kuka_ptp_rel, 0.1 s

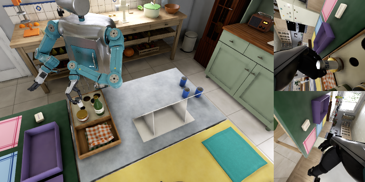R joints 21 42 -49 137 -25 -98 5, 418 -280 171, 35 -76 -55, 91 42 0, 78, tips 15 0 125, 22 93 126, 4 94 126. L joints 60 21 -79 120 9 -115 45, 439 107 168, 19 54 -82, -95 32 -1, 21, tips 15 -26 124, 21 -66 125, 4 -58 125. Torso joints 350. Base. Camera 920 658 928, -66 -20 -73, -30 95 2

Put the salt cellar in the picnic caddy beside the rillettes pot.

R: PTP_REL {A1 0.02, A2 -0.03, A3 -0.02, A4 0.09, A5 -0.04, A6 -0.10, A7 -0.05}
R: GRIP(77.9)
L: PTP_REL {A1 3.14, A2 -0.99, A3 -3.79, A4 0.05, A5 2.94, A6 -0.02, A7 4.60}
L: GRIP(5.6)
